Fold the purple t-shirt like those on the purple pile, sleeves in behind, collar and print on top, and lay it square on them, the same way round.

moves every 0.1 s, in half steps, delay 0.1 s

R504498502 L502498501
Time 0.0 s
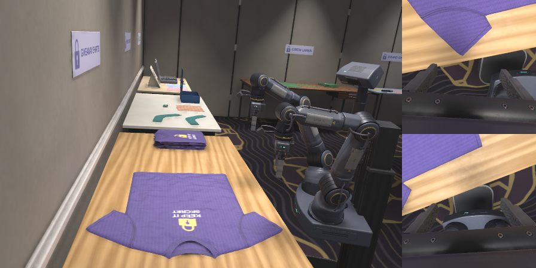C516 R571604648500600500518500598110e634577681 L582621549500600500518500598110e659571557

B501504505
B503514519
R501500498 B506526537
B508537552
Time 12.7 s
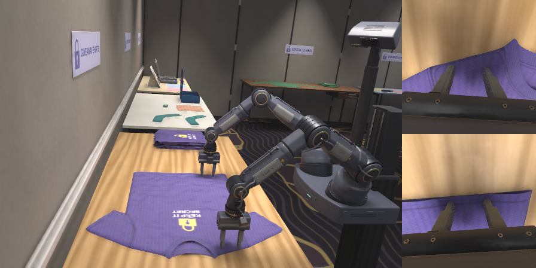C516 R520679661500600501599500512050e578568660 L537679506500600500401500488050e597569516

R503506499498500499500 L502506501
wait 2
R503504499500500500490 L502506501500500500490
R503504499500500500490 L502504501500500500490
R503506499500500500490 L502504501500500500490
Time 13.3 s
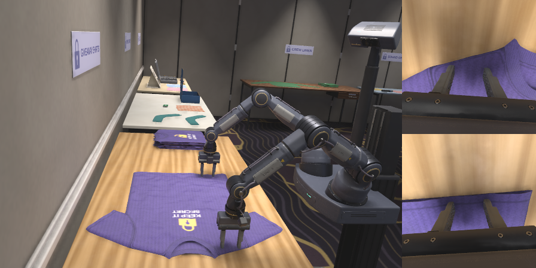C516 R520679661500600500599500511050e578568660 L537679506500600500401500488050e597570516

hold
R504504500500500500496
R504504502500500500503 L503504499501500498504
R504504502500500500495 L503504499501500498496
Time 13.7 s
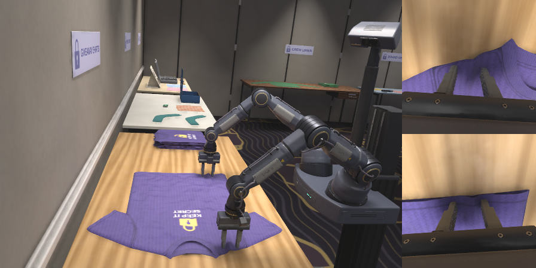C516 R520679661500600500599500511044e578568660 L537679506500600500401500489044e597570515

R502504501500500500490 L503504499500500500490
R502504501500500500490 L504504502498500499490
R504506502500500500490 L504504502498500499490
hold
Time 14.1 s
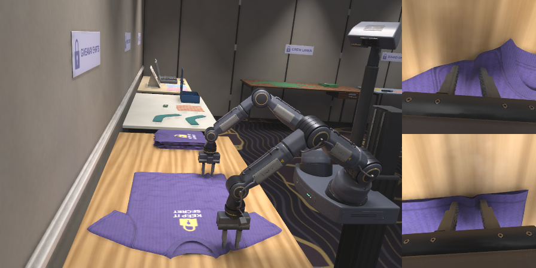C516 R519679661499600500599501511034e578568660 L537679507500600500401500489035e597570516

R504504500500500500504 L504504500500500500504
hold
hold
R502504501498500499490 L503504499501500498490
R504506502498500499490 L503504499501500498490
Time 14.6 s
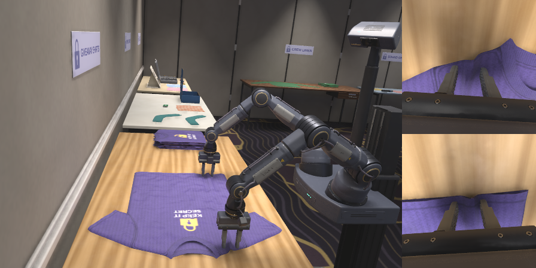C516 R520679661499600500599501511038e578568660 L537679507500600500401500489038e597570516

R504506502500500500490 L503504499500500500490
hold
R503504499
R503504499500500500504 L504504502500500500504
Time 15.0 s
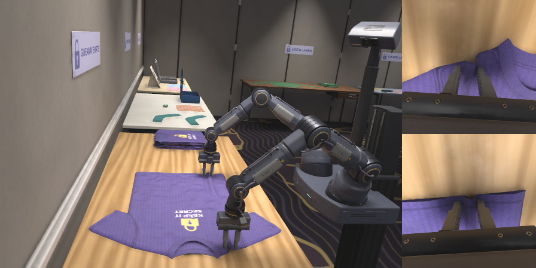C516 R520679662499600500599501511028e578568661 L537679506500600500401500489029e597570515

R503506499500500500497 L504504502500500500496
hold
hold
R504504502
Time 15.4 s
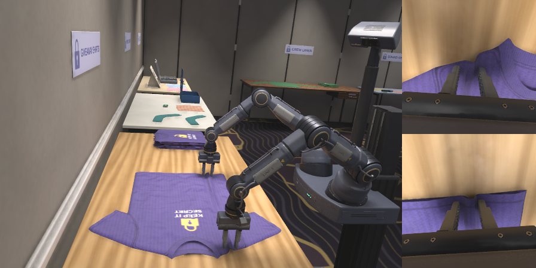C516 R520679661499600500599501511028e578568660 L537679506499600500401499489032e597570515

hold
L503506499
R502506501501500498492 L503506499498500499492
L504504500
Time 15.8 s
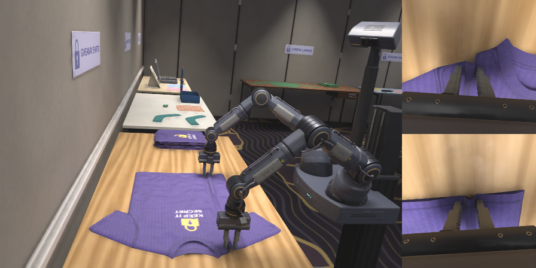C516 R520679661499600500599501512019e578568660 L537679506499600500401499489019e597570516

R504504500500500500500 L504504502501500498503
hold
R504506500500500500494 L504504502500500500495
hold
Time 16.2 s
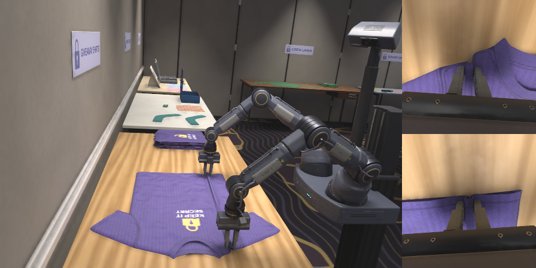C516 R520679661500600500599500512013e578568660 L537679506500600500401500489020e597570516

L502504501500500500490
L502504501500500500490
R502504501 L504506500
L504504500501500498503
